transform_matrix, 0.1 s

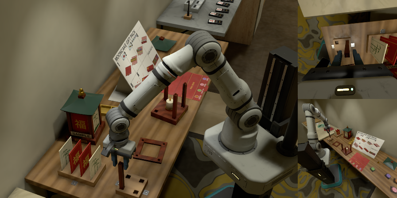R 566 -115 163, 0 1 -100, 56 -83 -1, 34. Base. Camera 1015 732 1242, -44 -65 -62, -83 56 1
matrix: 0.825 0.565 -0.002 0.566 0.565 -0.825 0.007 -0.115 0.002 -0.007 -1.000 0.163; gripper: 0.034
base: 0.000 0.000 0.000

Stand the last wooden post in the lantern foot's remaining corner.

matrix: 0.825 0.565 -0.001 0.565 0.565 -0.825 0.007 -0.114 0.003 -0.006 -1.000 0.139
